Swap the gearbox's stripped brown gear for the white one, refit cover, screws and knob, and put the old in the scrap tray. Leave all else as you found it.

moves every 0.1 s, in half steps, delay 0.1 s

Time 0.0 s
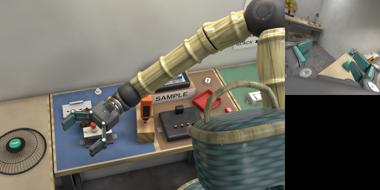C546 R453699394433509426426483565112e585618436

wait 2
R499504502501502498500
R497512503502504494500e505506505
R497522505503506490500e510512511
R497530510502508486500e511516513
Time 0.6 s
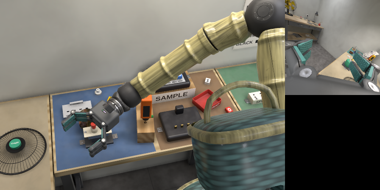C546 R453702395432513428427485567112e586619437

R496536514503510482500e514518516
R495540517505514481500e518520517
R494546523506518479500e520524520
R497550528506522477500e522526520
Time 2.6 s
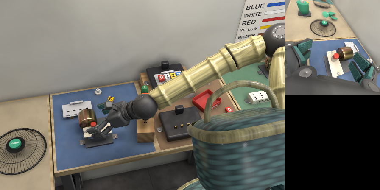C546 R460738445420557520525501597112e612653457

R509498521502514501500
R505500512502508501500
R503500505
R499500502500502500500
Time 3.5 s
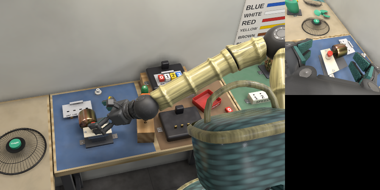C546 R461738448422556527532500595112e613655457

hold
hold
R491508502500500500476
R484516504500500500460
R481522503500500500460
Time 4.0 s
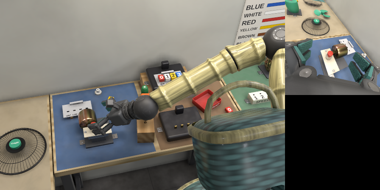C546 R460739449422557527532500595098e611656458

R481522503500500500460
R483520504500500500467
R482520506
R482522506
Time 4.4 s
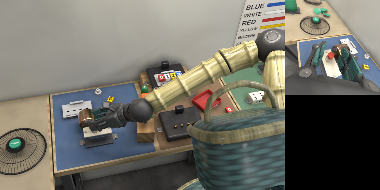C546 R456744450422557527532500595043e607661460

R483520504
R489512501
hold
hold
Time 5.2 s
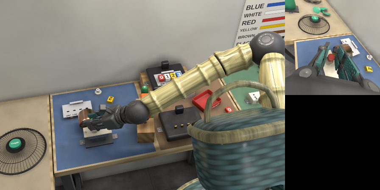C546 R453747451422556527532500595020e605664461

R499500498
hold
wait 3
R499488498
R499474498
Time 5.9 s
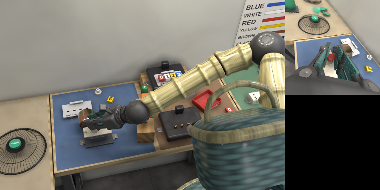C546 R453746451422557526532500595020e605663460

R501460498
R497462497
R474470487500506500500
R449484474500512500500
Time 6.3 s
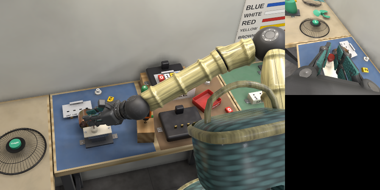C546 R452739449422556527534500594020e603656458

R429514463502516501500e404518504
R421542461502520501500e386542508
R425562462500522500500
R433572464500520500500
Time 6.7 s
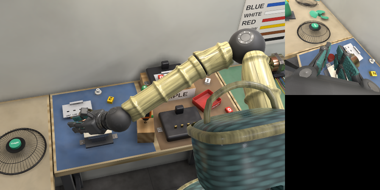C546 R436746442427557538546500589020e580663459

R444580469502518501500
R455582474502516501500
R475574485499510502500
R491560494
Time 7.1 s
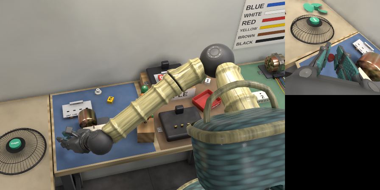C546 R426762436432557546556500583020e563679459

R501540498500500500500
R502522501
R500510500
hold
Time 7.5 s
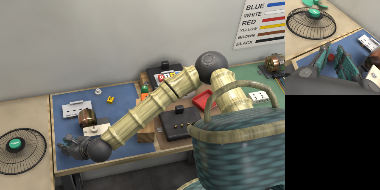C546 R426768436431556546556500583020e562684460

hold
R500502500500500500524
hold
hold
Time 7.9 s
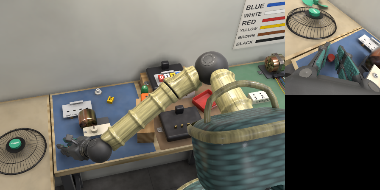C546 R426769436431556546556500583043e562684460

R500498500
R502496499
R510484494
R518466488
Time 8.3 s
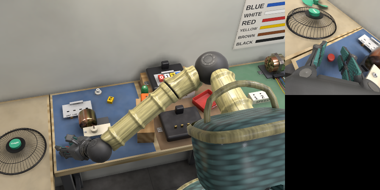C546 R427767436431556546556500583044e563683460

R527444482498502499500
R530426481495506497500
R523408490487512493500e518412486
R517396498482516489503e518402480
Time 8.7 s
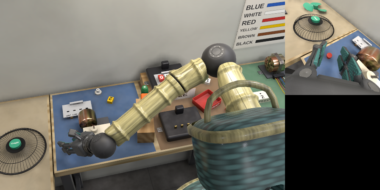C546 R433752433435560546559502580044e567670459

R512390503480520489500e515402475
R512390503478520488505
R513390505478520488500
R519392507477522486500
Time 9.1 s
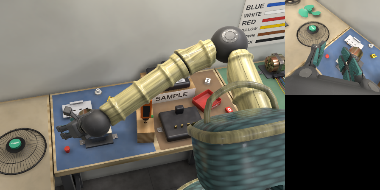C546 R436729434447572545571508570049e572651453

R528398511477524486500
R542406515475524485504
R557422521473524485500
R569438528473526485500e554482500
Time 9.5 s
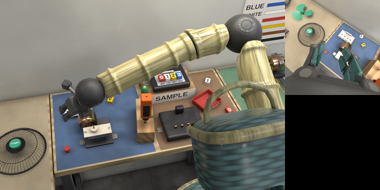C546 R445709437463584539583512555053e579640450

R582458534475524485500
R593474539475524485503
R602490539477524486500
R603502539477524486500
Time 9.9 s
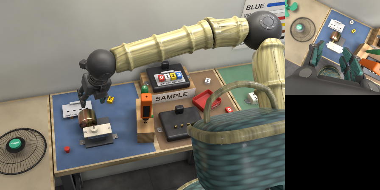C546 R464703444477593528592511538056e595639451

R603510541477522486500e580522510
R603512541479520486504e580526510
R605512542479520486500e579524506
R603512541479522486500e576522501
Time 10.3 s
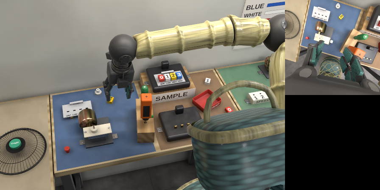C546 R486705453489598515597507522060e612643453

R596522537479520486500e568526501
R586532535481518487500e562528502
R562534524484516490500
R538530514489510493500
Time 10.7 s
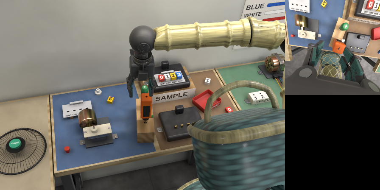C546 R504711460498600502600502508060e625649453

R517516506495504497500
R504506501499502498500
R500500500
hold
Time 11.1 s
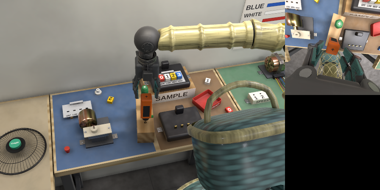C546 R506713460500600500600500506060e626650453

hold
hold
R500516500
R500536500500502500500
R500558500
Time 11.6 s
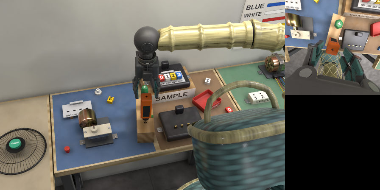C546 R506715461500600500600500505060e626651453

R499568502e501532513
R500558500e499532512
R500540500
R501520498
